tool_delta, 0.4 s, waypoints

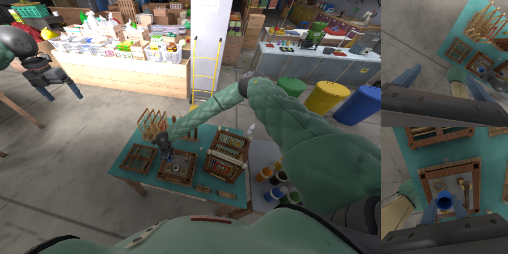R -141 772 397, 0 100 0, 18 0 98, 35. L -554 342 470, 0 100 0, 99 0 12, 110. Base. Head -7 49. Camera 1681, 0 76 65, 100 -1 0

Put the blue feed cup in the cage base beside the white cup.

R508482571500500500465 L500500500500500500500 B500500500 E501500
